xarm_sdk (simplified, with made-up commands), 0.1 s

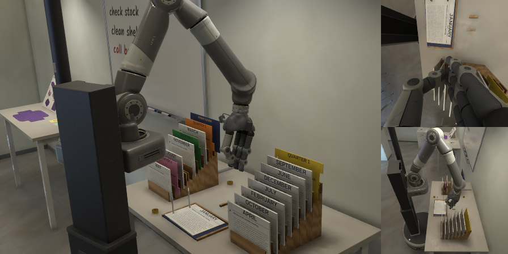R 342 -237 271, -21 4 -98, 94 -25 -21, 0, tips 0 -5 172, 30 11 189, 0 13 189, -30 11 189. Base. Camera -889 -1152 861, 71 64 -28, 66 -75 -6
arm.set_servo_cartesian([342.3, -237.2, 271.2, -167.9, 1.0, 75.3])
arm.set_gripper_position(0)
arm.move_thumb(0.0, -5.4, 172.2)
arm.move_index(30.3, 11.5, 188.8)
arm.move_middle(0.0, 12.6, 189.5)
arm.move_ring(-30.3, 10.6, 189.1)
base.move(0.0, 0.0, 0.0)

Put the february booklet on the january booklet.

arm.set_servo_cartesian([330.9, -265.1, 270.9, -176.4, 1.0, 75.6])
arm.move_thumb(0.0, -4.6, 171.5)
arm.move_index(30.3, 10.8, 188.4)
arm.move_middle(0.0, 12.3, 189.2)
arm.move_ring(-30.3, 10.7, 188.8)
